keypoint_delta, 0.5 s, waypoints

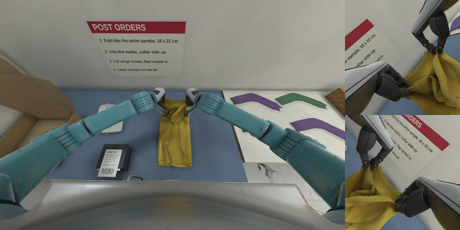R 87 484 407, -6 97 25, -23 -25 94, 0, tips 15 35 125, 22 47 125, 4 49 126. L -58 484 410, 6 97 24, -26 25 -93, 0, tips 14 -37 125, 22 -50 126, 2 -47 125. Base. Camera 619, 0 83 56, 100 0 0

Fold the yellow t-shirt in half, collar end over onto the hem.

R502489436496497515495491523t505538482i496478487m502486492 L497488435505496521505492520t506463481i496526486m503510494
